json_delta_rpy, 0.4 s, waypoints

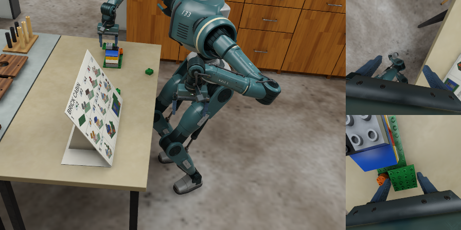R 358 -356 817, 1 0 -100, 92 -38 1, 71. L 249 419 924, -1 0 -100, 92 -40 -1, 110. Base. Camera 819 1332 1802, -37 -67 -64, -91 40 10

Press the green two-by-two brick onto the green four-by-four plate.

{"right": {"position": {"x": -0.3, "y": 0.2, "z": 8.8}, "rotation": {"roll": 0.3, "pitch": 0.0, "yaw": -0.2}}, "left": {"position": {"x": 0.3, "y": 0.1, "z": 0.5}, "rotation": {"roll": -0.1, "pitch": -0.1, "yaw": -0.9}}, "base": {"forward": 0.4, "left": -0.2, "turn_left": 0.0}}
